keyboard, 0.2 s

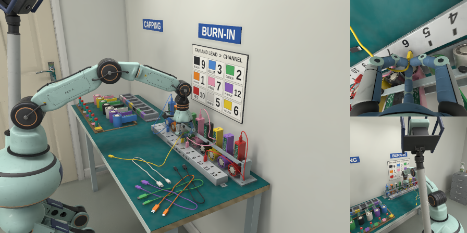R 37 614 1275, 2 100 -5, 51 3 86, 6, tips 0 -10 132, 10 6 133, -10 6 132. Base. Camera 683, 0 37 93, 100 1 0

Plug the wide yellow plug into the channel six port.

> a3 f2 w3 x4 thumb 0 2 0 index -1 0 0 middle 2 -2 0
